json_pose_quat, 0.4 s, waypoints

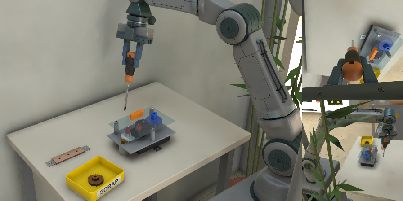R 576 177 1074, -12 27 -95, -91 -42 0, 31. Camera -422 875 1617, 68 -54 -49, -61 -79 2
{"arm": {"position": [0.576, 0.177, 1.074], "rotation": [0.082, -0.833, 0.532, 0.126], "gripper": 0.031}}

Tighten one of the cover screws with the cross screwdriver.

{"arm": {"position": [0.563, 0.181, 1.101], "rotation": [0.040, -0.935, 0.336, 0.107], "gripper": 0.000}}
